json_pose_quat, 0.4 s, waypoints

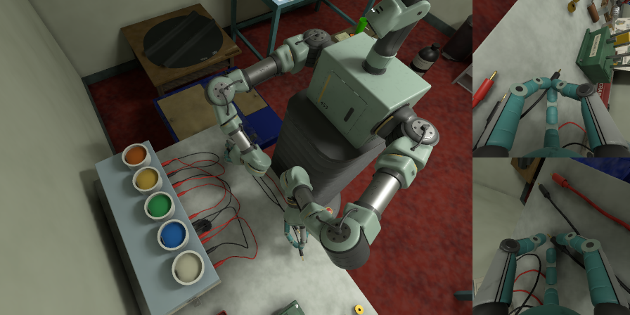R 395 -198 823, 6 -76 -64, -5 64 -77, 20, tips 0 -18 147, 16 9 146, -16 9 146. L 385 278 860, 25 70 -66, 23 62 75, 2, tips 0 8 145, 9 -3 146, -9 -3 146. Base. Camera 678 296 1788, -26 -40 -88, -86 51 2
{"right": {"position": [0.395, -0.198, 0.823], "rotation": [0.016, -0.036, 0.906, -0.422], "gripper": 0.020, "thumb": [0.000, -0.018, 0.147], "index": [0.016, 0.009, 0.146], "middle": [-0.016, 0.009, 0.146]}, "left": {"position": [0.385, 0.278, 0.860], "rotation": [0.069, 0.160, 0.898, 0.404], "gripper": 0.002, "thumb": [0.000, 0.008, 0.145], "index": [0.009, -0.003, 0.146], "middle": [-0.009, -0.003, 0.146]}, "base": [0.000, 0.000, 0.000]}

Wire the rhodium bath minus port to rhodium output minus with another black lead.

{"right": {"position": [0.390, -0.177, 0.839], "rotation": [0.018, -0.035, 0.899, -0.437], "index": [0.015, 0.009, 0.147]}, "left": {"position": [0.386, 0.277, 0.860], "rotation": [0.077, 0.169, 0.897, 0.402], "gripper": 0.000, "thumb": [0.000, 0.006, 0.145], "index": [0.003, -0.001, 0.144], "middle": [-0.003, -0.002, 0.143]}}
